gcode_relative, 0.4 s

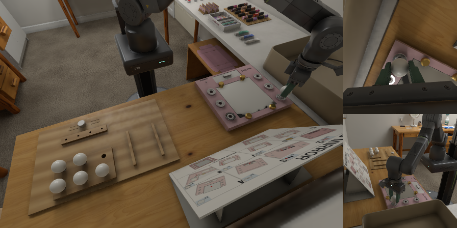R 595 442 76, 0 -1 -100, 54 -84 0, 38. Base. Camera 858 -136 553, -56 19 -81, 36 93 -3

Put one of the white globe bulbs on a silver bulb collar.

G91 G1 X0.1 Y-0.2 Z-10.0 A-0.1 B0.1 C-11.5 S32.5
